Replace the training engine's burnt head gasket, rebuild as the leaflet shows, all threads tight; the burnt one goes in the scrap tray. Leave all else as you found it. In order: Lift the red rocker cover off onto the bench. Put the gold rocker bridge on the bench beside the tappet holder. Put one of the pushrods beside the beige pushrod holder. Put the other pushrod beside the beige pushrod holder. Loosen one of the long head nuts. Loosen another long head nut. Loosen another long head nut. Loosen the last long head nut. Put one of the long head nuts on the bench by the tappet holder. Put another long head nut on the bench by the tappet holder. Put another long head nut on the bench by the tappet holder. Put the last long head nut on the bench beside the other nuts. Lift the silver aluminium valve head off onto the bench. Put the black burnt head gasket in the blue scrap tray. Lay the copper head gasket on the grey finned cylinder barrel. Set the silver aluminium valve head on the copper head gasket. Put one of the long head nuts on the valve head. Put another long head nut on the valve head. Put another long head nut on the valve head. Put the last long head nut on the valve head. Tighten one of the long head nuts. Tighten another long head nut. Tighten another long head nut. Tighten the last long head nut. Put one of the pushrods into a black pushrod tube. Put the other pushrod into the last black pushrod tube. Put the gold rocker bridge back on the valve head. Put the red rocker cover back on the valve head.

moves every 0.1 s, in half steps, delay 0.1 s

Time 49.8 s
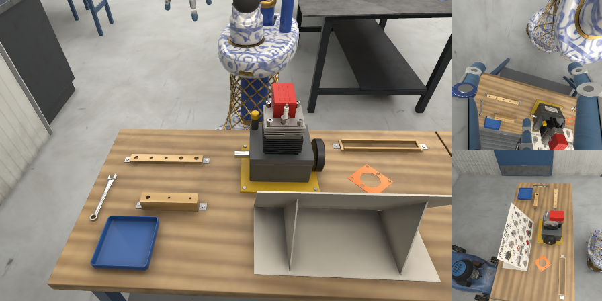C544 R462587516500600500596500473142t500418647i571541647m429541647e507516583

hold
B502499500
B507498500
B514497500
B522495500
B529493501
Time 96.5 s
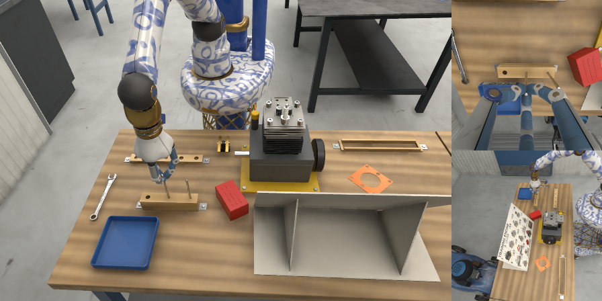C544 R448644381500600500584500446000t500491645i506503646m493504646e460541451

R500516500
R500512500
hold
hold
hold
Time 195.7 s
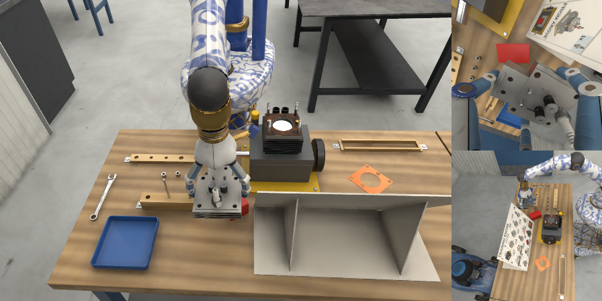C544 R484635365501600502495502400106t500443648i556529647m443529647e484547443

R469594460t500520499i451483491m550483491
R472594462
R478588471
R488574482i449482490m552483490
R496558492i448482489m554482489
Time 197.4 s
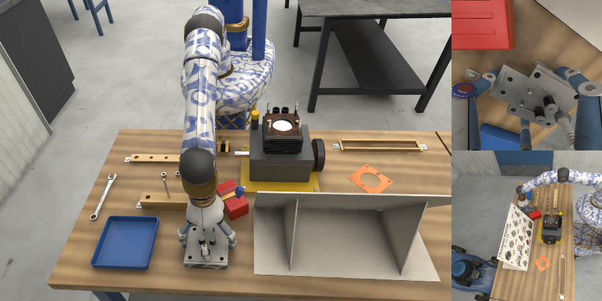C544 R476670355499600500494500400108t500442649i557529647m443529647e480574429

Rt500479498i511510500m489510499
Rm490509498
Rt500493498i509506497m490507497
Rt500496498
Rt500497499m497502499
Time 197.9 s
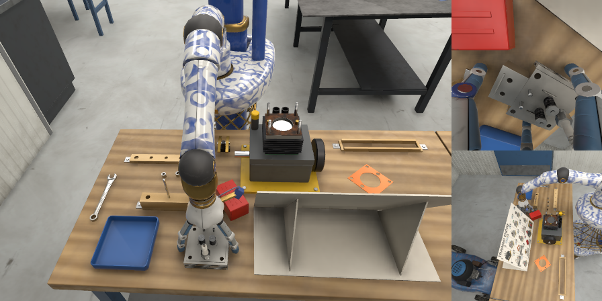C544 R476671355500600500494500400142t500420647i568539648m432539648e480574429

Rt500499500
R500492500
R500482500
R500462500
R500440500
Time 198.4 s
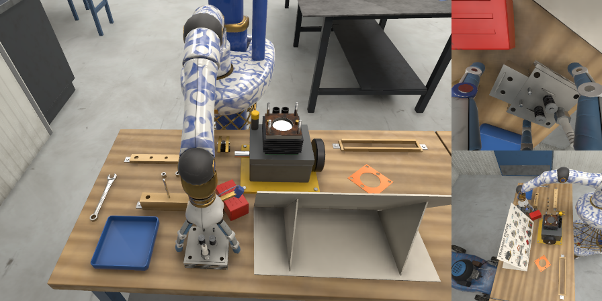C544 R476669355500600500494500400142t500417647i570541646m429541646e480572430

R502426501
R502426504500498500500
R504434505500496500500t500506500i495497500m505497500
R506444509502494501500t500512500i490494500m510494500
R508450510502494501500t500511500i490494500m510494500
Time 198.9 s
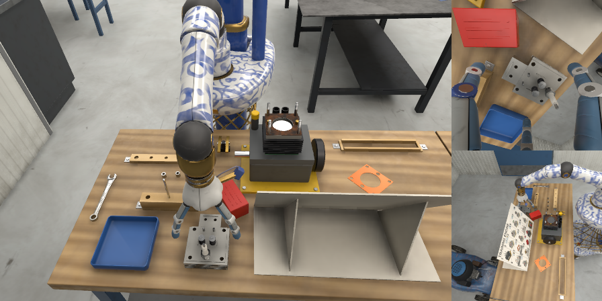C544 R477651356500600499496499400141t500421647i567539647m432539647e480562434

R508452510500494500500t500509500i490494500m509494500
R510452511501492498500t500506500i490494500m510494500
R510452511501492498500t500506500i490494500m510494500
R510454511500492500500t500506500i490494500m510495500
R510452511500492500500t500507500i490494500m510495500
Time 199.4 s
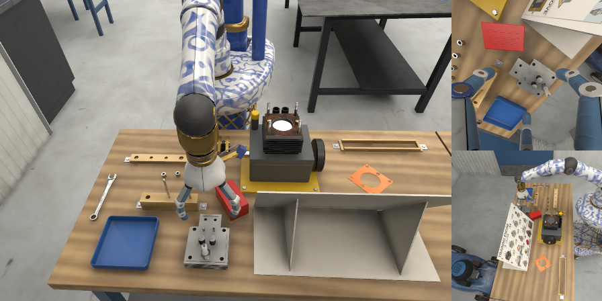C544 R479640358501600500502500400109t500434647i553530647m447531647e480556437

R510452511502492501500t500507500i490494500m510494500
R508452510502492501500t500508500i490494498m510494500
R508454510500492500500t500509499i490494493m510494495
R511460512500490500500t500509500i489494490m510494491
R515468517500486500500t500509499i489494488m510494487
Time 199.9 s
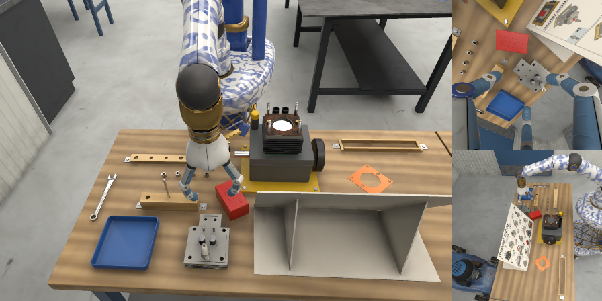C544 R481628361500600500509500400078t500446647i537521644m462522646e481550441

R523478527500482500500t500510496i491495492m510494490
R529484533500476500500t500512491i497498495m504498494
R532488535502474501500t500512489i498499499m503498498
R532488535502472501500t500512490i499499500m502499500
R531488537500472500500t500513496i490495496m510494496
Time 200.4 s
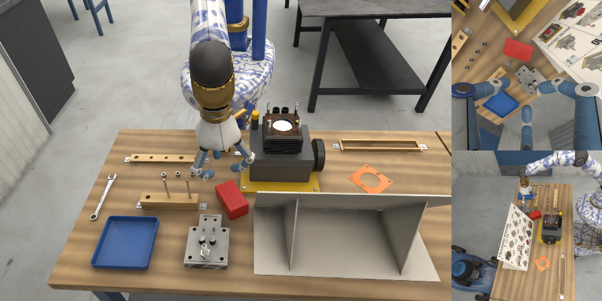C544 R487622368500600500527500404048t500464638i526515632m474515633e483542448

R532488538500474500500t500496503i499500500m502499500
R532490538500474500500t500497500
R534490536503472499500t500498497i504502502
R531488537503472499500t500504496m498501501
R531488537500474500500i495497498m505497498
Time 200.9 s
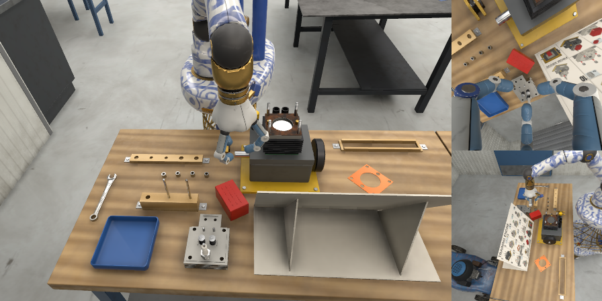C544 R496619378500600500550500413041t500468634i524514632m477513632e484535455

R531488537500474500500t500512495i482490489m517490489
R532488535500474500500t500501500i501501500m499501500
R532488535502472501500
R532488538502472501500
R532488538500474500500m495503502
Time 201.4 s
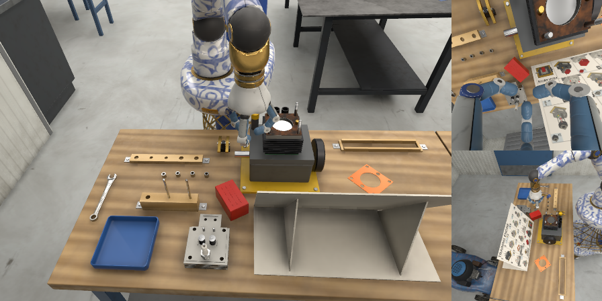C544 R504617387500600500569500428031t500474632i519511630m481511630e486529463

R531490537501474498500
R532488535501472498500
R532488535500472500500
R532492538502474501500
R532496538502474501500
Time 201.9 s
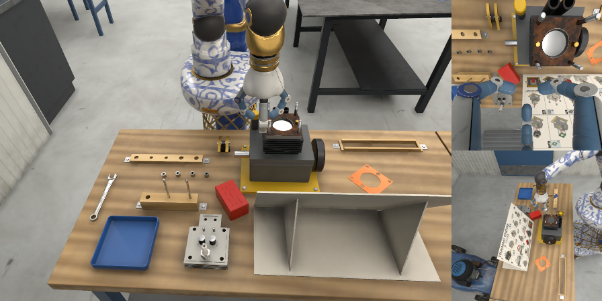C544 R512614397500600499585500447040t500472633i524514632m476514632e486525470

R531502537500472500500
R527508532500476500500
R519514522500484500500
R511514512501490498500
hold
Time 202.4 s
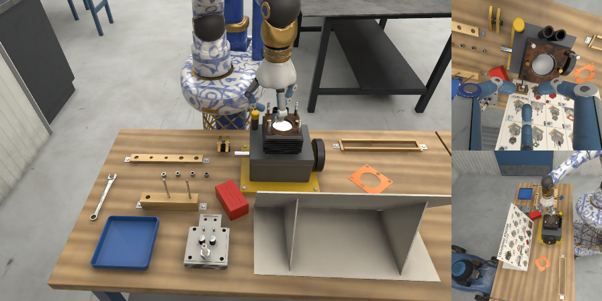C544 R520615405500600500594500467040t500472633i524514632m476514632e487523474

hold
hold
R500510500
R499522502
R497536501499500502500e511506490
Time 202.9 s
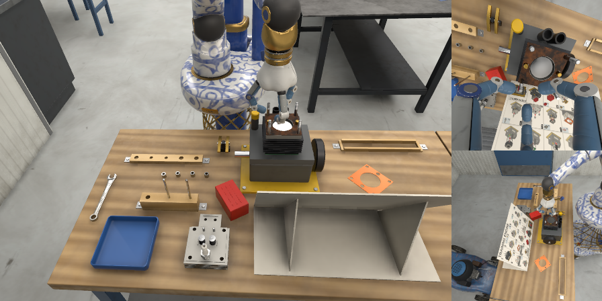C544 R520617406501600500595500468040t500472633i524514632m476514632e487523474

R497544501
R500548500
R500548500
R500540500
R499528502500500500500
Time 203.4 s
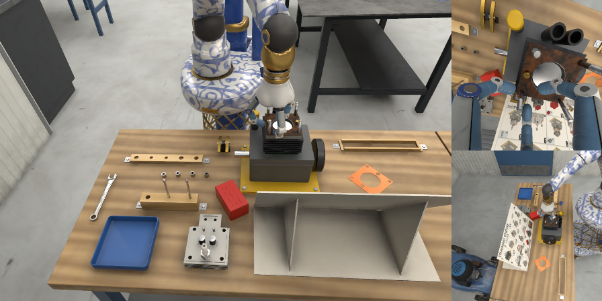C544 R520629406500600500595500468040t500472633i524514632m476514632e489526470

R499514502
hold
hold
Rt500504500i498499500m502499500
Rt500506500i496498500m504498500
hold
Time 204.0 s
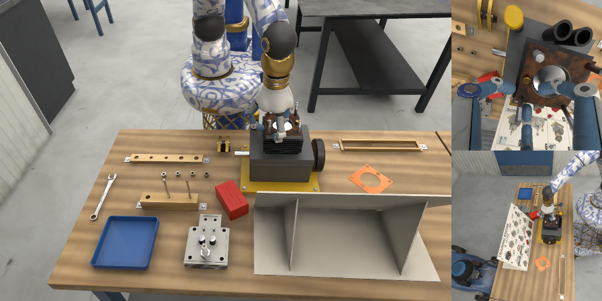C544 R520632406500600500595500468037t500474633i523514632m477514632e490526469

Rt500504500i496498500m504497500
Rt500498500i496497500m504497500
Rm501499501
R500500500i496497501m499500500
Ri496498501
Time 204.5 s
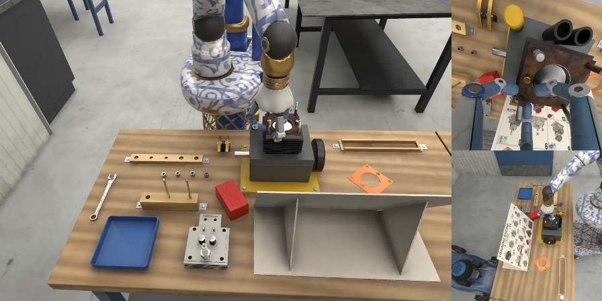C544 R520632406500600500595500468029t500476633i518511632m480511633e490526469

Ri496498500
Rt500503499i498499498m504498498
Rt500505498i496498496m506497497
Rm506497497
Ri495497497m507496497
Rt500504498i494496496
Rt500505498i493496496m508495496
Ri492496495
Rt500506497i491495494m509495495
Ri490495494m510494494
Rt500507496i490494493m511494493
Ri489494493m512493493
R500498500t500508496i488494492
R500496500
R500494500
R500492500
R500492500
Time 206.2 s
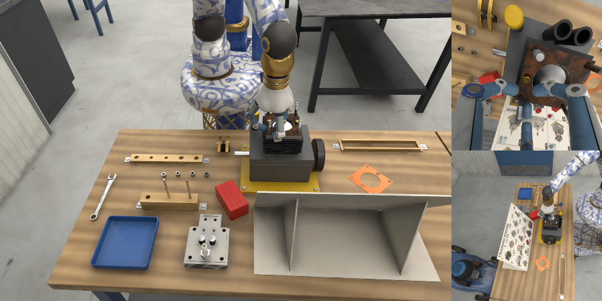C544 R520631406499600500595500468026t500477632i516509633m481511633e490526469

R500490500
R500486500
R499480502
R499470502t500506496i490494493m509496494
R500462500t500503498i494496496m506499497
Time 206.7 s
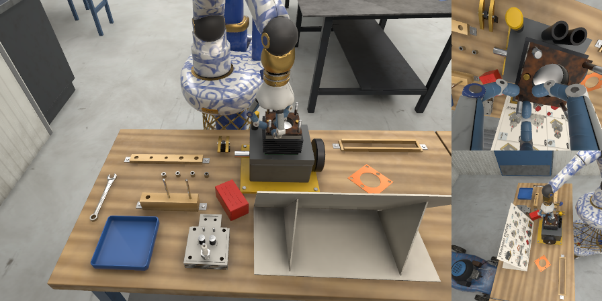C544 R520629406500600500595500468024t500479632i516509633m482509632e489526470

R500456500t500501499i496497497m504500498
R499454502
R497448501i495497497
R495444497502502501500t500502499
R479458489500508500500
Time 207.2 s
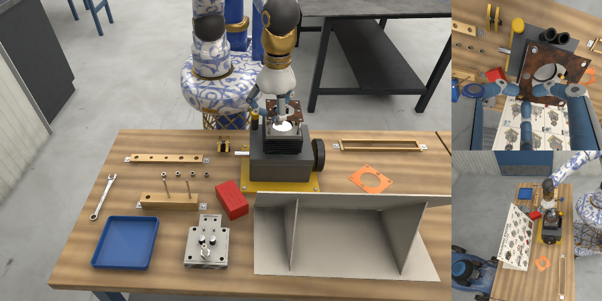C544 R519616406500600500595500468024t500478632i516509633m482509632e488523475

R461478479500518500500m504501498
R440496468501528498500
R425506461503534499500
R418512458500536500500i495497496
R416514457499538502500
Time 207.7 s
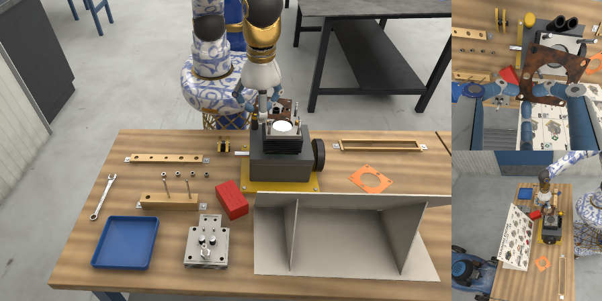C544 R508612400500600501587500451024t500478632i516509633m482510632e485524473

R416518457500538500500
R415526454500538500500i494496496m504501499
R416536457500538500500
R418542458499538502500
R416546457499540502500
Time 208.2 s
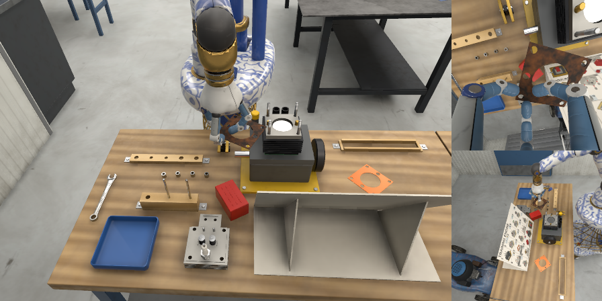C544 R486618388500600501566501425024t500478632i516509633m482510632e480528464

R416548457498540499500
R416548457498538499500
R416548457499538502500
R417548455499538502500
R416548457498538499500
